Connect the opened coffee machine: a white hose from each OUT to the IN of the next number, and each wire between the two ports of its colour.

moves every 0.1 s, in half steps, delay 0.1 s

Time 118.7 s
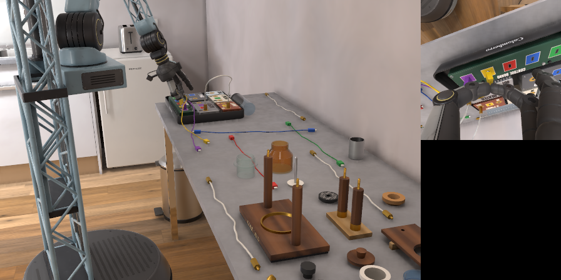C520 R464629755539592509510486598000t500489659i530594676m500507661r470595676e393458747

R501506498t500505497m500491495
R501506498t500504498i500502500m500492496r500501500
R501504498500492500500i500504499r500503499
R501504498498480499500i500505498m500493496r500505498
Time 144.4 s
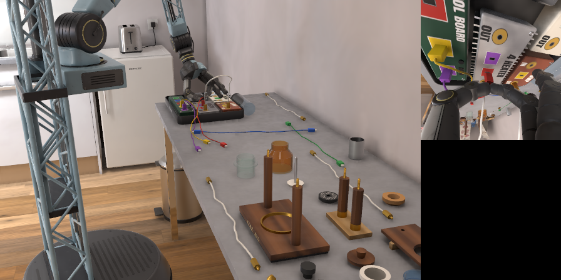C520 R489630748534586461588485545000t500488658i530596676m500506661r470596676e443464735

R498506499500470500500i500507497r500506497
R499506497500470500500i500506497r500505497
R499504497500472500500i500504497r500504497
R499506497500472500500i500503497r500504497
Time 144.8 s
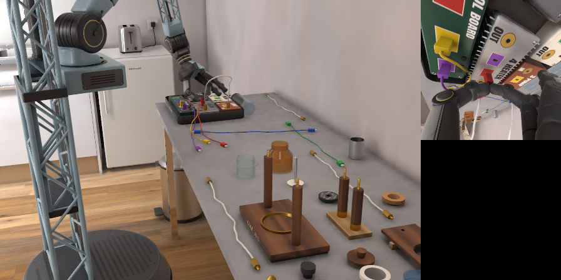C520 R489630748541586469578486561000t500488658i530604672m500506661r470604672e439462735

R499506497498474499500i500503498m500495498r500504498
R499506497498482499500t500503499i500503498
Rr500502499
Ri500502499
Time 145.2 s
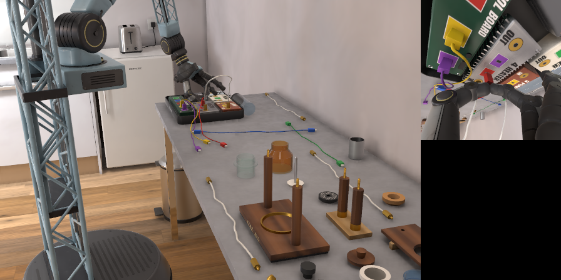C520 R488630748545586476566486574000t500488658i530608669m500506660r470609669e435461737

hold
hold
R503508499r500501499
R504512497
R505516494
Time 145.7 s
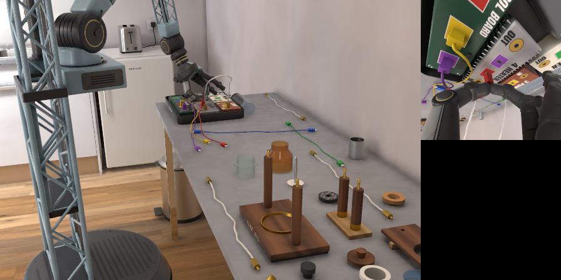C520 R488630748546586476566486574000t500488658i530610668m500507660r470609668e435461737

R506518492
R507520495
R506522496
R504520497
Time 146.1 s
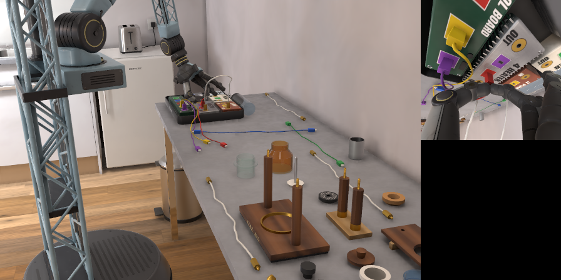C520 R489632748545586476566486574000t500488657i530610668m500507660r470610668e436462737

R504524497
R504526500
R504530500
R504534500
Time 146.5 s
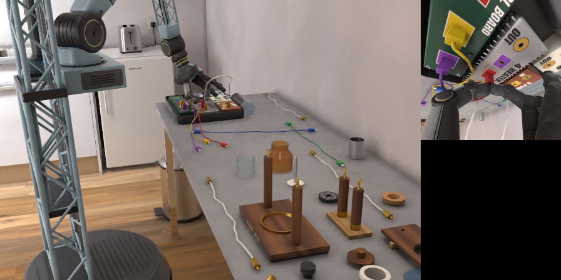C520 R489632747545586476566486574000t500488656i530610668m500507659r470610668e436462738

R501502503500500500500
hold
hold
hold
